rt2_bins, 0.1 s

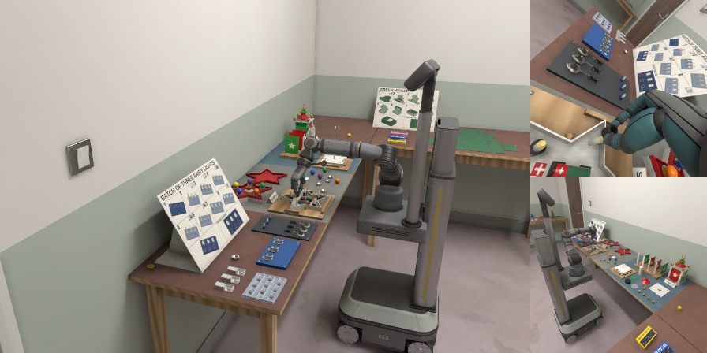R 419 334 868, 0 0 -100, 40 92 0, 5, tips 12 26 104, 13 49 106, 5 38 53. Base. Camera -66 2040 1640, 32 -87 -37, -94 -35 -1

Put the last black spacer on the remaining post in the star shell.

0 129 128 125 128 128 128 255 128 128 128 128 128 128 128 128 128 128 128 128
